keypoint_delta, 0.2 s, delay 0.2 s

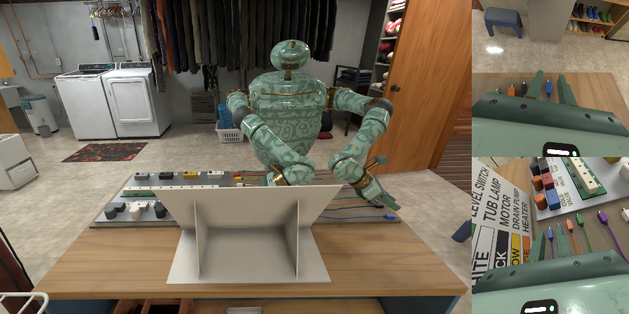R 28 468 620, -82 58 4, 5 1 100, 22. L 498 466 587, 79 58 -19, -24 0 -97, 30. Base. Camera 537, -1 43 90, 100 3 0

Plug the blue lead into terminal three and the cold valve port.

R500507501500499498500499498 L499507502500500497501500497 B500500500
